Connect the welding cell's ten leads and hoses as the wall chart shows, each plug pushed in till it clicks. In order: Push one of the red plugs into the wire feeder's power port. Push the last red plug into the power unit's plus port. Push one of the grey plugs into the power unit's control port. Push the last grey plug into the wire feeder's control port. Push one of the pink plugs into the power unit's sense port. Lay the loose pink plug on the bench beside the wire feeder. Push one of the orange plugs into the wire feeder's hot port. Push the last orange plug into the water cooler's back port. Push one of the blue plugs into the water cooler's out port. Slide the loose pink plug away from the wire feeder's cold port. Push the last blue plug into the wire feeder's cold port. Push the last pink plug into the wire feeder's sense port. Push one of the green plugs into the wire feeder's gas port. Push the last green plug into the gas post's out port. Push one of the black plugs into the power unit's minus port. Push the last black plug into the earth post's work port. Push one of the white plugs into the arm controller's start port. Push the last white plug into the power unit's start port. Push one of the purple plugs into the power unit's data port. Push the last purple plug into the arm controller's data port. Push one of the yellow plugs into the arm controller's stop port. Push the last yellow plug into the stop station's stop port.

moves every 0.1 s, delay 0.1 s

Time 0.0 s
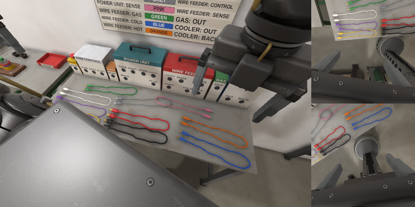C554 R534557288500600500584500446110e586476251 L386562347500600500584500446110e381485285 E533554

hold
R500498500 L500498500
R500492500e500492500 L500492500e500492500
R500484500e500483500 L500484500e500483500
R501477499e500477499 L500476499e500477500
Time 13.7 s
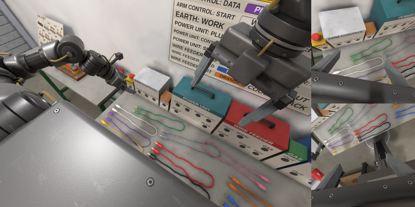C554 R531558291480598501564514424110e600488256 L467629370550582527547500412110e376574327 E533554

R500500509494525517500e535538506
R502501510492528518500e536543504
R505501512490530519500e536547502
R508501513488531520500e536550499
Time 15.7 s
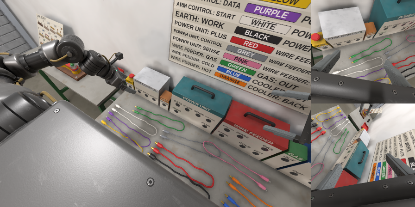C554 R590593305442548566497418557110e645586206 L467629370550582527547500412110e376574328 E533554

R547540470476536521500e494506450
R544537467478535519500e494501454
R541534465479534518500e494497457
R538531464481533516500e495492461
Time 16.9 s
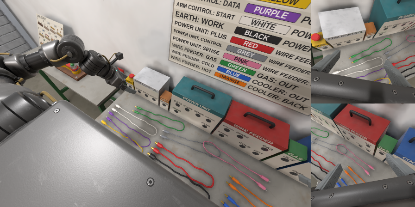C554 R634627266495577563599494515110e639580162 L467629370550582527547500412110e376575328 E533554

R511505484496512503500
R509504488497510502500
R506503491497507502500
R504501494498504501500
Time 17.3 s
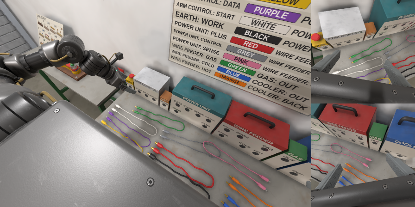C554 R639629259503581558600499495110e639575158 L467629370550582527547500412110e376575328 E533554

R502500497499502500500
hold
hold
hold
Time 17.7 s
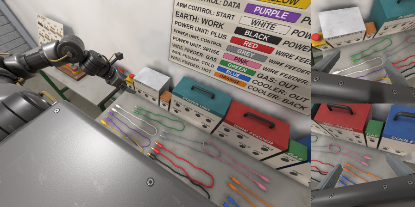C554 R640629258504582557600500492110e639574157 L467629370550582527547500412110e376575328 E533554

E492496
E468483
E435466
E406451
E393444
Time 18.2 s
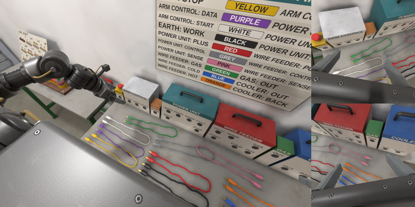C548 R631631284493582557599500513110e651576186 L439631359544582537564500423110e359577299 E521548

E400448
E427462
hold
R500500500
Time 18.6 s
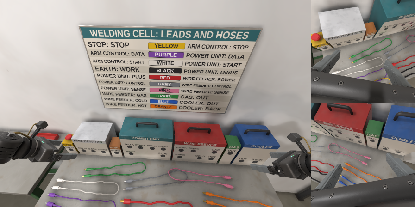C538 R606635323474582551589500545110e657580237 L400635330529582549586500449110e344581247 E502538

hold
hold
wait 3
E500509
E500530
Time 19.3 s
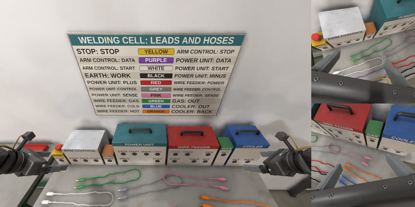C537 R602635327472582550588500548110e656581242 L396635326527582550588500452110e343581241 E500537

E500551
E500559
E500545
hold
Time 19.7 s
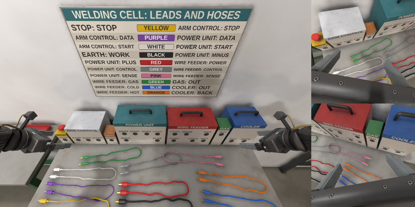C546 R602632328472582550588500548110e656577244 L396632327527582550588500452110e343578242 E500546

hold
hold
hold
hold
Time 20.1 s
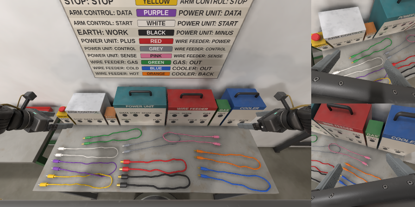C551 R602630329473582550588500548110e656575245 L396630328527582550588500452110e343576243 E500551

hold
R483507497500498500460
R464514494500496500460
R451519493501493501460
R447520493501491501500
